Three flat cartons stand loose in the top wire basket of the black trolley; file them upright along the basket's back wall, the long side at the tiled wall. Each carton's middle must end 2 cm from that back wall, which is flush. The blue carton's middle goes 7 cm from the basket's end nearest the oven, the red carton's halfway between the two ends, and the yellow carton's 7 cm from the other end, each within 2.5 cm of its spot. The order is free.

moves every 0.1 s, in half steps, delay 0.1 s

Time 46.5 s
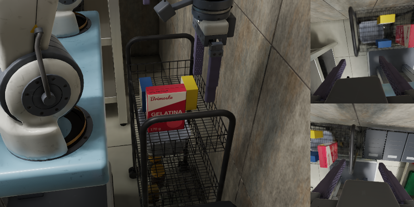C538 R523596385500600500516500401080e476484356 L492588478500600500516500401080e446482439

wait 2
R500498500e494506497 L500498500e496506496
Re491512494 Le493514493
Re486518492 Le489522489
R500498500e483526489 Le484530488
Re479532488 Le481536485
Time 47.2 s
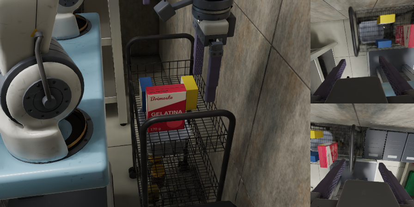C538 R523596385500600500516500401080e475485355 L492588478500600500516500401080e445483438

Re476538485 Le480544483
Re474542483 L500498500e480548483
Re474546483 Le480552483
Re476548485 Le481554485
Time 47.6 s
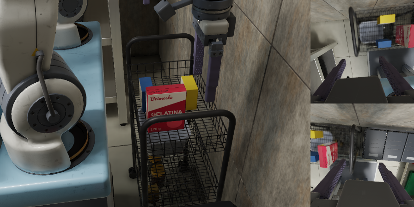C538 R523596385500600500516500401080e471491353 L492588478500600500516500401080e442490436

Re477550486 Le483556486
Re477552486 Le484556488
Re479552488 Le486556489
Re481552488 Le489556489
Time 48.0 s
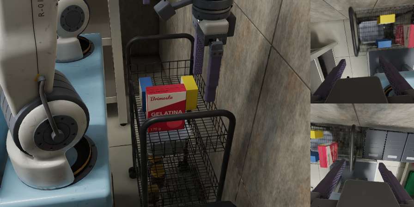C538 R523596385500600500516500401080e467499351 L492588478500600500516500401080e439499433

Re484548490 Le491552492
Re487544493 L500502500e493546493
R500502500e491536494 Le494538494
Re493528496 Le496530496
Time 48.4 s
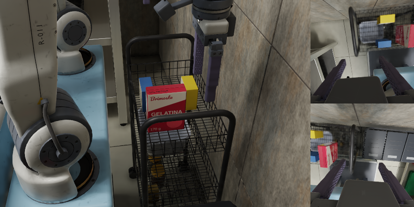C538 R523596385500600500516500401080e464507349 L492588478500600500516500401080e437508431

hold
hold
hold
hold
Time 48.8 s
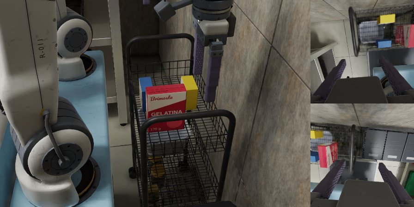C538 R523596385500600500516500401080e463511348 L492588478500600500516500401080e437512431

R500516517500498497500
R502530538500494494500
R504548562503492491500
R506558581503490489500
R504566599503490489500
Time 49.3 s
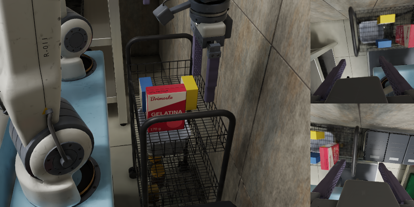C538 R524600390503600500519500402080e465511350 L492588478500600500516500401080e437512431

R503570612504490490500
R503570620504490493500
R503568623503492494500
R502566624501494499500
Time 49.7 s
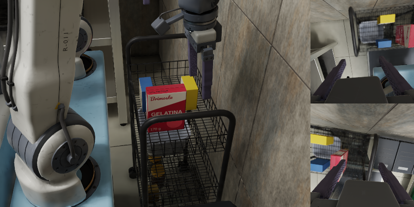C538 R525611407508600502524500403080e473513360 L492588478500600500516500401080e437512431

R499566624
R496566625500500503500
R491566622500504506500
R483564615499510510500
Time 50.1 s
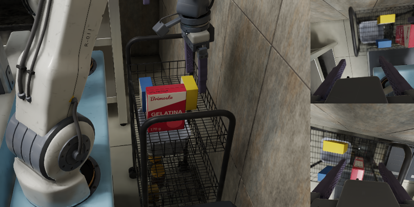C538 R525622427509600502527499404080e482520376 L492588478500600500516500401080e437512431

R476558602500514511500
R473550585500516511500
R473542565499516510500
R481528540
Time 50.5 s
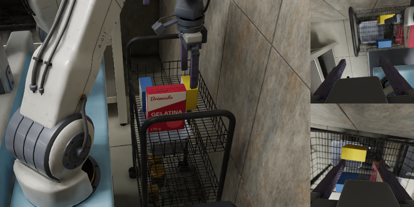C538 R522632445503600500520500402080e487530391 L492588478500600500516500401080e437512431

R489514520500506503500
hold
hold
hold
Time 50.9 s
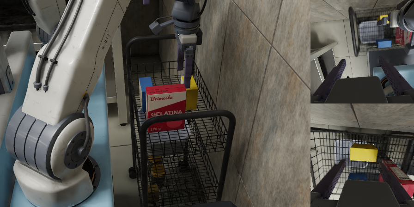C538 R519635450500600500515500401080e488534396 L492588478500600500516500401080e437512431

hold
R511516500
R520536500
R528556500501500501500
R528566502501498501500
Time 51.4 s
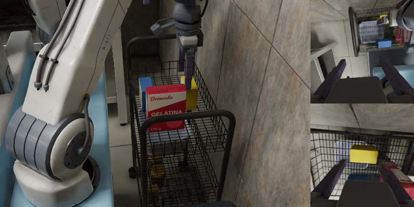C538 R520637450500600500515500401080e489535397 L492588478500600500516500401080e437512431

R520564503
R510552501
R503534500
R501520499
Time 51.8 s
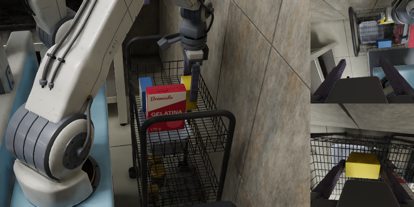C538 R524648451499600500516500401080e493540400 L492588478500600500516500401080e437512431

hold
hold
hold
R500500500500500500486
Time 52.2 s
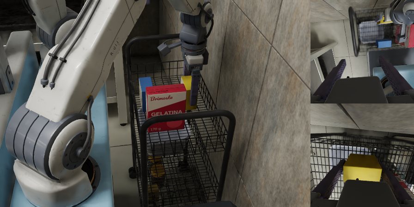C538 R524650450500600500516500401080e494542401 L492588478500600500516500401080e437512431

hold
hold
R500500500500500500494
hold
